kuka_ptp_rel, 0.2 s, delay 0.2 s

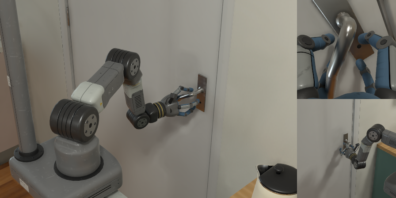R joints -20 72 95 -146 81 -20, 586 77 979, 97 -23 4, -1 -23 -97, 53, tips 0 -34 123, 33 0 123, 0 33 123, -33 0 123. Torso joints 305. Camera -602 -982 1950, 58 63 -52, 74 -67 0

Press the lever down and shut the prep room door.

PTP_REL {A1 -1.05, A2 -0.72, A3 0.40, A4 1.30, A5 -0.33, A6 0.24}
GRIP(53.7)
